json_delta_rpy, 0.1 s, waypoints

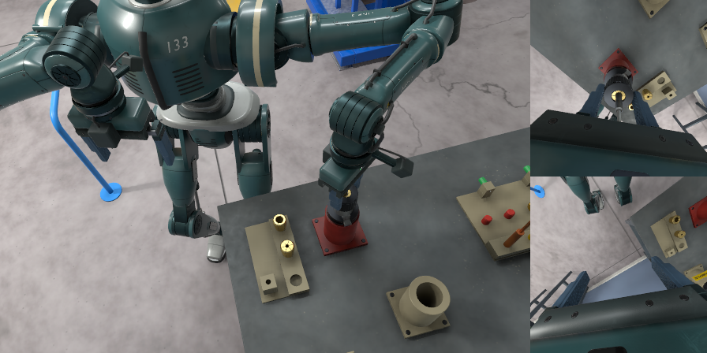R 350 34 300, 0 0 -100, 0 100 0, 110. L 321 397 177, 0 1 -100, 83 -56 0, 49. Base. Camera 709 359 810, -54 -16 -83, -14 99 -9

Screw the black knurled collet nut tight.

{"right": {"position": {"x": 0.3, "y": -0.3, "z": 0.1}}, "left": {"position": {"x": -0.5, "y": -1.3, "z": 0.1}, "rotation": {"roll": -0.2, "pitch": 0.7, "yaw": -15.5}, "grip": 0.33}, "base": {"forward": 0.5, "left": 0.1, "turn_left": 0.0}}
